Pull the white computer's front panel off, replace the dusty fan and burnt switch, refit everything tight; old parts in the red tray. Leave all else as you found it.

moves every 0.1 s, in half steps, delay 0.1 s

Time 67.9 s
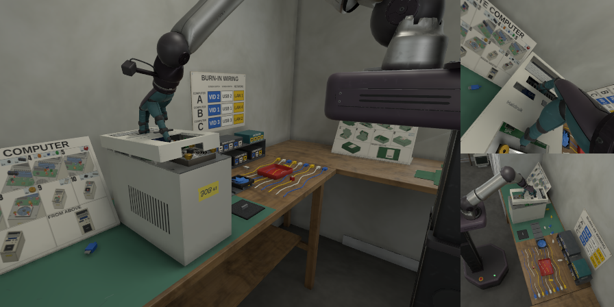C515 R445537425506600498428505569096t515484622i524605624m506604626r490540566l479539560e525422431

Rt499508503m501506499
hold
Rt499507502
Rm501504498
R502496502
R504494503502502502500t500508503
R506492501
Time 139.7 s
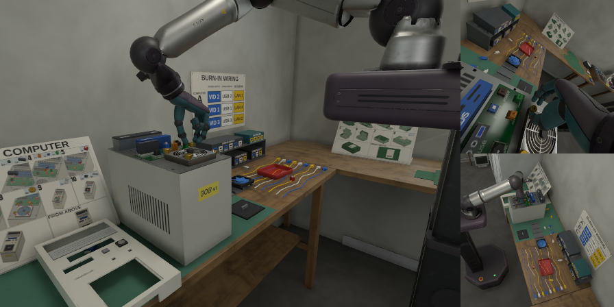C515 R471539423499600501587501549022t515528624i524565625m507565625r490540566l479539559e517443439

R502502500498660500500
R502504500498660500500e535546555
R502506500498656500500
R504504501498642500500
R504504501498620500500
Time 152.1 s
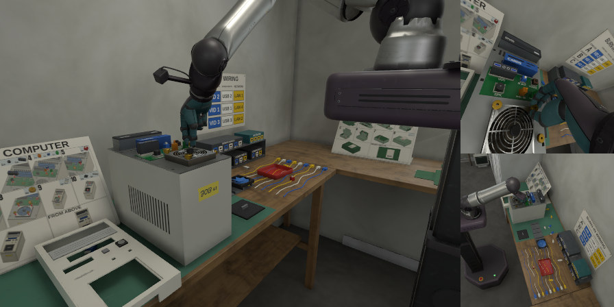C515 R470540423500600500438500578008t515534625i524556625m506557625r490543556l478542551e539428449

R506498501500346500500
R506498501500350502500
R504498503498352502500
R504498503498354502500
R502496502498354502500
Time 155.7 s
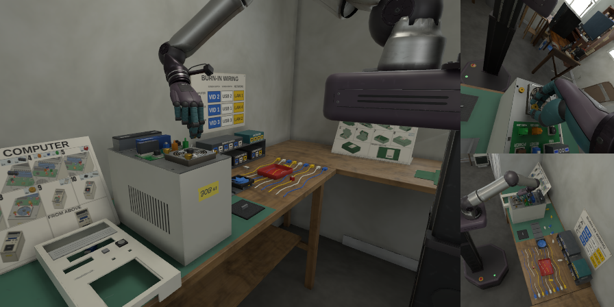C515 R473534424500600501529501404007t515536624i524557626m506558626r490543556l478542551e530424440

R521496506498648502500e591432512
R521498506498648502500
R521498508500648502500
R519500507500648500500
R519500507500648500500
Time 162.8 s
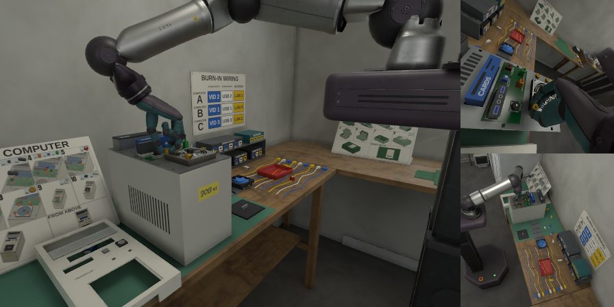C515 R457541407499600500572501569008t517535624i524557625m506557625r490540559l479539553e507449427

R504498501502342498500t498513495i498494498r500501498l500501499
R504498501502342498500
R504498503502342498500
R504496501500340500500m500495498r499501499l500501499e573438557
R506496501500340500500
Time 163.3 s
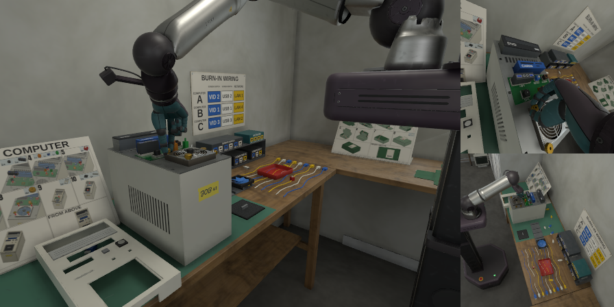C515 R457541407500600500473500596008t515534624i523556625m506557625r490541557l479540552e516436432

R506498501500340500500
R506498501500342500500i499496499m500496498r500501499l500501499e599462572
R506498501500344500500
R506498503500356500500
R506498503500370502500
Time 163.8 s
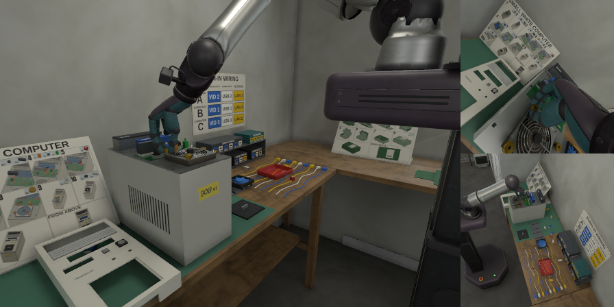C515 R457541407501600501403501523008t516534624i523557625m506557625r490542556l478542551e533427444

R504498503498388502500
R504498503498398502500i499493498r500501500
R500496502498400502500
R498496502498394502500
R500496502498384500500
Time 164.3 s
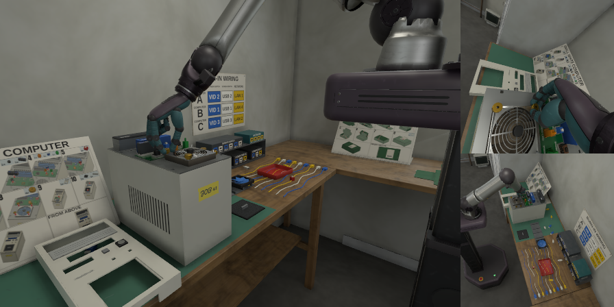C515 R458541407499600501413500451008t515535624i524557626m506558625r490543556l478542551e531417432

R500496502498372498500
R502496502498360498500
R500498502500352498500e430566482
R500498502500346498500
R500498502500344498500
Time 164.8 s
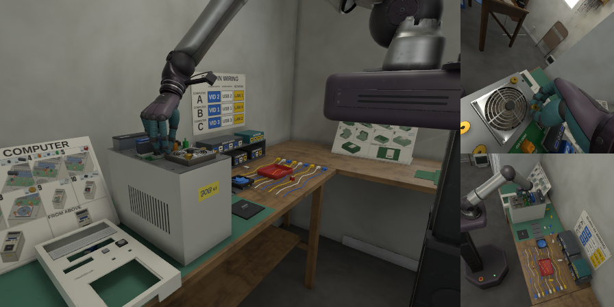C515 R458541407499600500488500401008t515534624i524556626m506557625r490543556l478542551e519426427

R500498502500342498500
R500498502500342498500e425578438
R500498500502342498500
R500498500502346498500
R498498498502362498500
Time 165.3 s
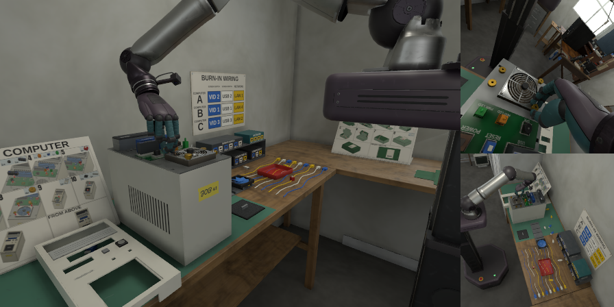C515 R458541407499600500582501442008t515535624i524556625m506558625r490543556l478542551e506438417

R500498498503384496500e473522455
R500498498502420498500
Re494510497
R502498500500480500500
R502498500
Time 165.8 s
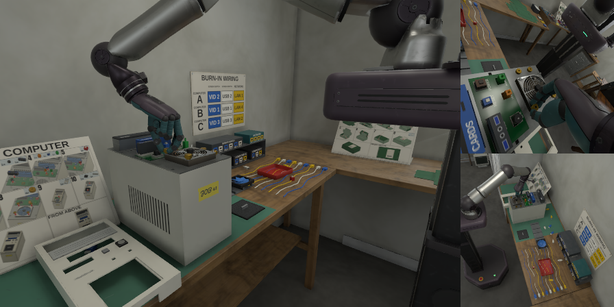C515 R457541407500600500600500492008t515535624i524557626m506558625r490543556l478542551e503441412

hold
hold
Rt500511497i499495498m500495499
R502498500500506500500t500505499i499498499m500498499
R502496500500532500500t500499500i500501500m500501500
R502496500500564500500t500497500i500503500m500503500
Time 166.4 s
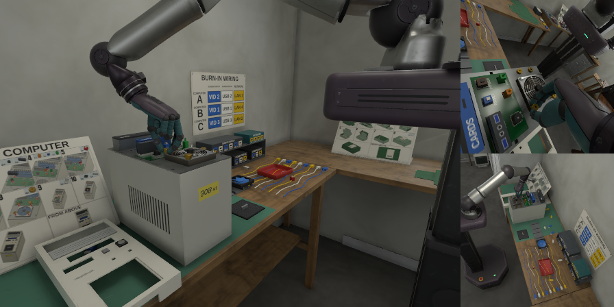C515 R457540407500600500599500490009t515534624i524558626m506559625r490543556l478542551e503441412

R504494501500602502500t500495500i500504500m500504500
R504492501500630502500t500494500i500508500m500506500r500499504l500499503
R504490501500648502500t500497500i499507499
R504490501498656500500i500504500m500503500r500498507l501498506
R504490501498660502500l500499503
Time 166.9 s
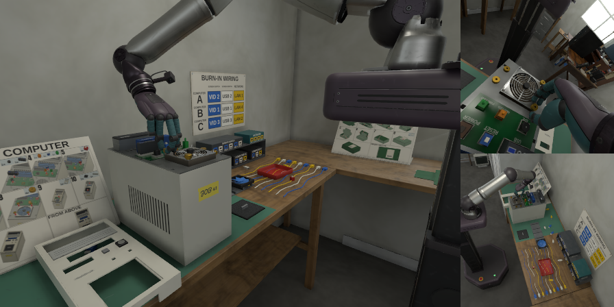C515 R457540407500600501560501420023t514529624i524566625m506566626r490542560l478540554e510437424

R504492501498660502500i500499500r500501503l500500503e578424552
R504494501498662502500m500499500r500500502l500500502e581418536
R506496501498660502500r500500502
R506498503498658502500r500499502
R506498503498654502500l501500501
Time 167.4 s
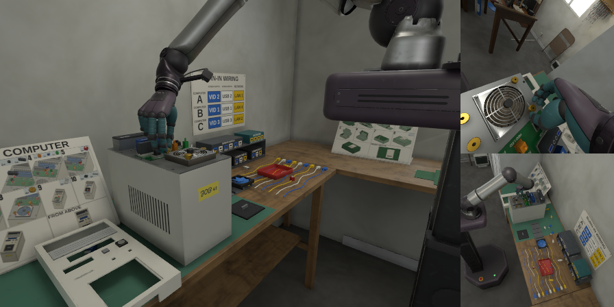C515 R457539407500600500458500409022t515529624i524565625m506565625r490541565l478540558e525422432

R508498503500650502500r500499501
R510500504500646500500
R511500504500646498500l500499501e537506543
R511500504500648498500e514524537
R510498502502652500500t501499501e481530513
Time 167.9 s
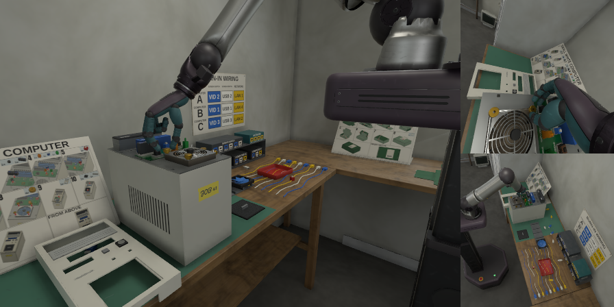C515 R457539407500600499401500487022t514529624i524565625m506565625r490540566l479539559e534418437

R508496499502654500500e449528479
R507496497504658501500e423530450
R507498497502658500500
R507498497502660500500
R509498497502660498500
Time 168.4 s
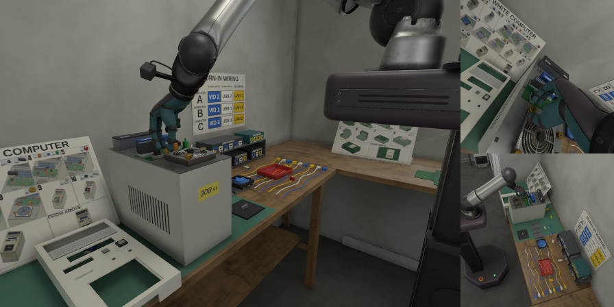C515 R457539407499600498440501580023t515528625i524565625m506565625r490540566l479539560e522425431

R509498495502660498500
R507498495503660496500
R507498495503660496500
R505498495500660498500
R505498495500660498500
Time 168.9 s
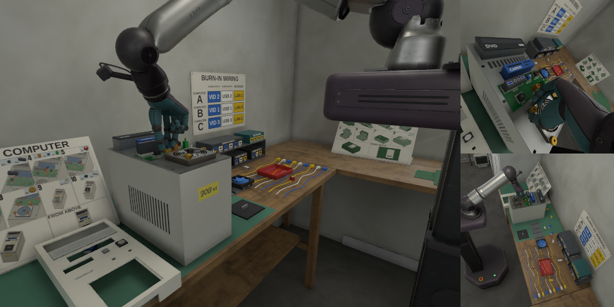C515 R457539407499600500544501590023t515528625i524565625m506565625r490540566l479539560e509437421

R505498497498660498500
R504500499498660498500
R504502501498658500500e497568542
R502504500498658500500
R502506500498656500500
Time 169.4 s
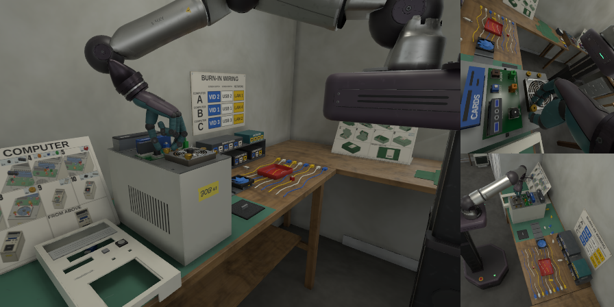C515 R457539407499600500600501504023t515528625i524565625m506565625r490540566l479539560e506449426

R504506501498644498500e541536580
R504504501498624500500e548536587
R504502501498586500500
Re527520543
hold
